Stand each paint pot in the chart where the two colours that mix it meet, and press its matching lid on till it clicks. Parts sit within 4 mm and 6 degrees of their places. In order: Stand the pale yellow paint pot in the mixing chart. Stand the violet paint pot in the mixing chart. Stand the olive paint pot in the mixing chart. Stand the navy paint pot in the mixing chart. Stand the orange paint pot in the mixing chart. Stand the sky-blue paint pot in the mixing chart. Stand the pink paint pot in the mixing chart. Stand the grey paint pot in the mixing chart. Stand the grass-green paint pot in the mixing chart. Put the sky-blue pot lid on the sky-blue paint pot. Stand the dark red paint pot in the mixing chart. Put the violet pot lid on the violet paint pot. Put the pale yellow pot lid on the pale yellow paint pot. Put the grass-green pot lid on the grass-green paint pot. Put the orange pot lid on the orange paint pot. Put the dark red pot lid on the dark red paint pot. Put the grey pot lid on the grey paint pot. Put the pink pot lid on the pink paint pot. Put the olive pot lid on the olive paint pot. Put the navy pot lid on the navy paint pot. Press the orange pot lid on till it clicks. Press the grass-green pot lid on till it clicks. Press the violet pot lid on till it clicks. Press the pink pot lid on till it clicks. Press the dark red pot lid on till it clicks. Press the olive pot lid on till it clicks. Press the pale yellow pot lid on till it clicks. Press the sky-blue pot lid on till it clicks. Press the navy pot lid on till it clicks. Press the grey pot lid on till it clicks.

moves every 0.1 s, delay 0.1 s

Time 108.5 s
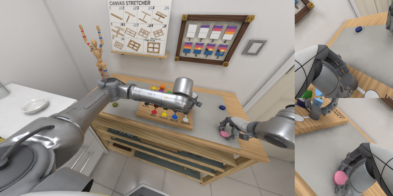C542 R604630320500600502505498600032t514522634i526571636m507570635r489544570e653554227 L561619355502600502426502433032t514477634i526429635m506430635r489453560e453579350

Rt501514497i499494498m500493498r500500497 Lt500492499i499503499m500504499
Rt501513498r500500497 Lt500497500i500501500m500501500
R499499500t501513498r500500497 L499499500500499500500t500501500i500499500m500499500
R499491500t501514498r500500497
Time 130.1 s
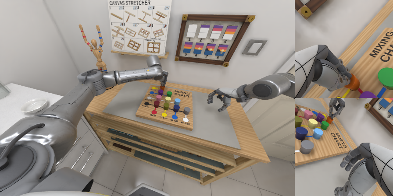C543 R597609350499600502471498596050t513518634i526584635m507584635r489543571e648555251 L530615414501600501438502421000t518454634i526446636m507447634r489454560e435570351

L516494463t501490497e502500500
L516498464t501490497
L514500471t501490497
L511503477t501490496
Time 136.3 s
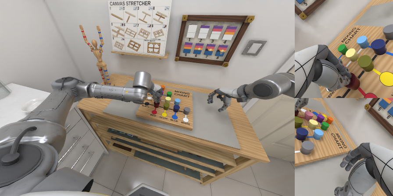C542 R597608351499600502471497596050t513518634i526584635m507584635r489543571e649555252 L515617370502600503438503421000t518454634i526445636m507447635r489454560e409575344

L499513500t501491497
Lt501491496i498506497r500499499
Lt501491496
L499511499t501491497r500500499
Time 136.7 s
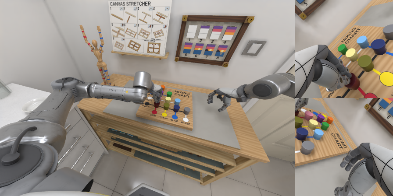C542 R597608351499600502471498596050t513518634i526584635m507584635r489543571e649555252 L515617370502600503438503421000t518454634i526445636m506448634r489454561e409575344

L498501499
L501491498
L517488493t501491497
L532490488t501491497
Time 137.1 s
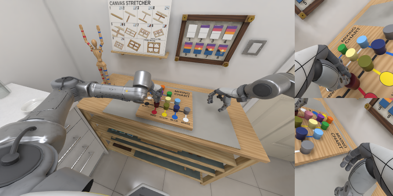C542 R597608350499600502471498596050t513518634i526584635m507584635r489543571e649555251 L515616369502600501438502421000t518454634i526445635m506448634r489454560e409574344

L535496487t501491497
L528501490t500491497
L516505493t500491497e519503504
L506508496t500491497
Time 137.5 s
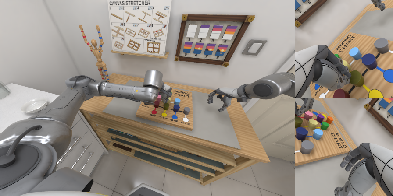C542 R597608350499600502471498596050t513518634i526584635m507584635r489543571e648555251 L528614365501600502438502421000t518453634i526445635m506448634r489454560e422575348

L501509498t500495498i499505498m500501499r500499499
L499510499t500499499i499503499m501499500r500500501
L499510500t500497499i499503499m500501500r500501503
L499513500t500492497i499505498m500503498
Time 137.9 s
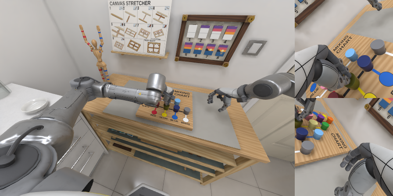C542 R597608350499600502471498596050t513518634i526584635m507584635r489543571e649555251 L530617364502600502438503421000t518454633i526445635m506447634r489453560e425577348

L498513500t501491497i499506498m500504498r500501500
Lt501491497r500500498
Lt501491497r500499498
Lt501491497i498505498
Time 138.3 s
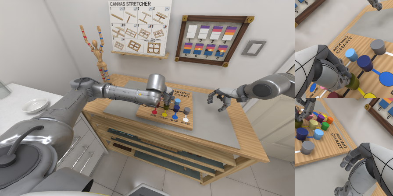C542 R597608351499600502471498596050t513518634i526584635m507584635r489543571e649555252 L531617365502600502438503421000t518454633i526446635m507448634r489454562e425578349

hold
L498511499
L498502499
L499492501
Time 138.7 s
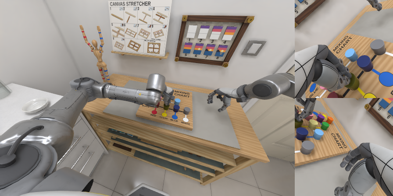C542 R597608351499600502471498596050t513518634i526584635m507584635r489543571e649555252 L531617365502600502438503422000t518454633i526446635m507448634r489453561e425578349

L504488515t501491497
L509489530t501491497
L510496533t501491497
L508501528t501491497
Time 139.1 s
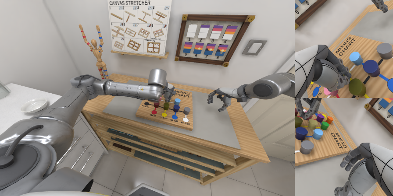C542 R597608350499600502471498596050t513518634i526584635m507584635r489543571e649555251 L532614371501600502438502421000t518454633i526445635m507448634r489453561e427575349

L504505518t501491497
L501507509t501491497
L500509502t501491497
L500509499t500498499i499503499m499500500r500500499e502503500
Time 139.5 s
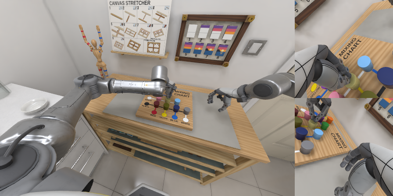C543 R597608350499600502471498596050t513518634i526584635m507584635r489543571e649555251 L535616379501600501438502421000t518454634i526445635m507448634r489453561e429575349

L499510499t500497499r500501501e500505499
L499513499t500493498i498505498m500502499r500501502e502506499
L499513499t501491497i498506498m500504498r500500501e502506499
Lt501491497e501506499
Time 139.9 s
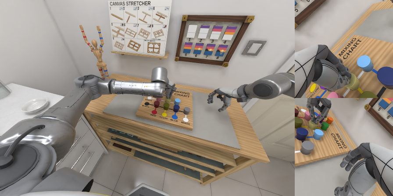C542 R597608351499600502471497596050t513518634i526584635m507584635r489543571e649555252 L536617380502600503438503421000t518454633i526445635m506447634r489454561e430575350

Lt501491497r500499499
Lt501491497
L499511499
L499502499
L501492498
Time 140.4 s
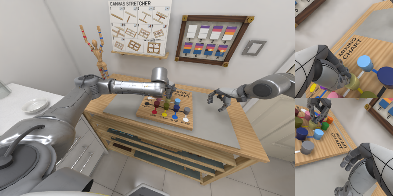C542 R597608351499600502471498596050t513518634i526584635m507584635r489543571e649555252 L536617380502600502438503421000t518454634i526446635m507448634r489453561e430575350

L515489494t501491497r500500499
L530489489t501491497
L534495487t501491497
L528500490t501491497
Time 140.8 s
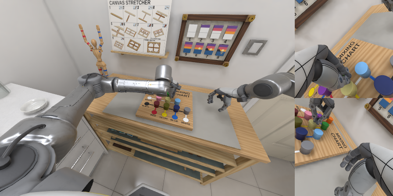C543 R597608350499600502471498596050t513518634i526584635m507584635r489543571e649555251 L542614377501600502438502421000t518454634i526445636m507448634r489453560e436574351

L517505494t501491497
L506508497t501491497
L501509498t501491497
R498499499 L499510499t500498499i499503499m500499500
